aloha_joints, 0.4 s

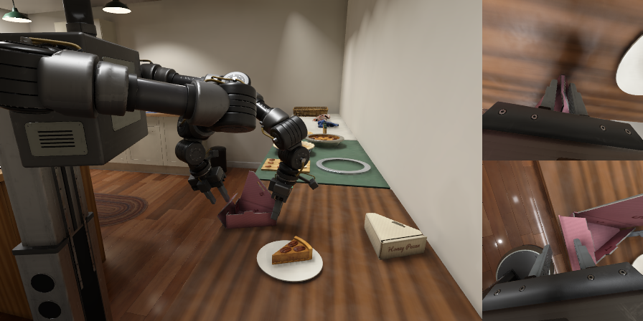R joints 80 -16 -112 109 -74 -43 143, 366 108 932, 38 27 -88, 89 -37 27, 43. L joints 86 -12 -131 48 -65 33 -48, 549 43 901, -23 6 -97, -38 -92 3, 22. Torso joints 846. Base. Camera 404 -761 1320, 4 96 -28, 100 -5 -2
[1.499, -0.211, -2.290, 0.841, -1.133, 0.581, -0.843, 0.20, 1.398, -0.278, -1.956, 1.901, -1.297, -0.756, 2.505, 0.39, 0.846, 0.000, 0.000, 0.000]

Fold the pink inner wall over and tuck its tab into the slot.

[1.498, -0.215, -2.293, 0.835, -1.134, 0.585, -0.845, 0.19, 1.447, -0.331, -2.059, 1.849, -1.301, -0.777, 2.536, 0.40, 0.845, 0.000, 0.000, 0.000]
